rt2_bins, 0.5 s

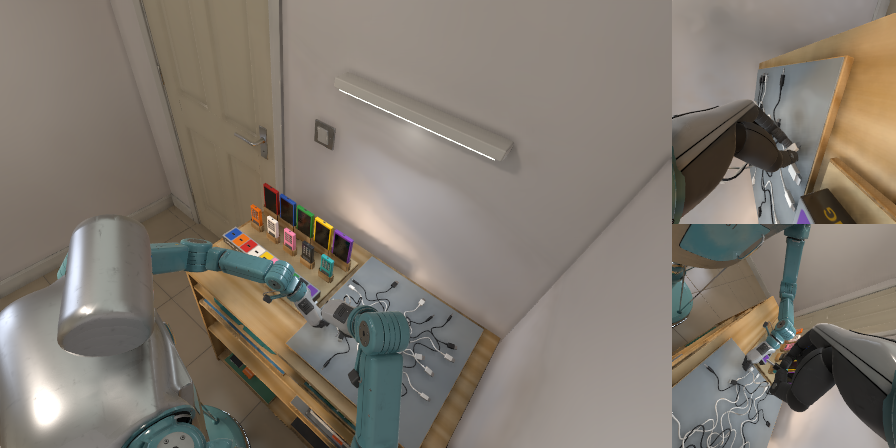R 469 -208 1128, 37 7 -93, -20 98 -1, 0, tips 19 36 106, 19 53 108, 7 46 62. L 554 -48 833, 53 -5 -85, 8 100 -1, 0, tips 15 -35 124, 16 -57 126, 6 -44 74. Base. Camera 161 -456 1843, 49 50 -71, 77 -63 9

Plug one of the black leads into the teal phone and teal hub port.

0 128 128 128 128 128 128 254 128 128 128 128 128 128 128 128 128 128 128 128 128 128 128 254 130 117 121 130 138 120 128 128 124 128 128 128
